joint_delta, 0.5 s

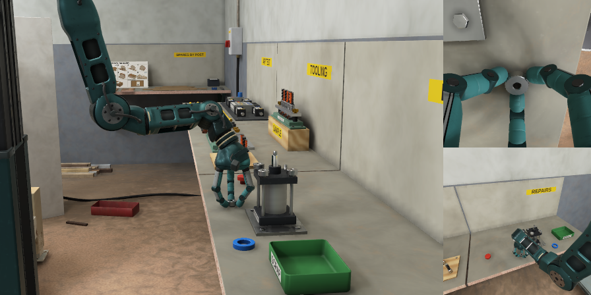R joints -11 7 86 -31 -67 -126, 466 23 16, -1 0 -100, -80 60 0, 24, tips 0 -21 152, 18 10 152, -17 10 152. Torso joints 822. Base. Camera 192 -1298 433, 18 96 -20, 98 -18 -1

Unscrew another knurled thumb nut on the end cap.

R500499506501495497506t500497500i502502500m497502500 B500500500
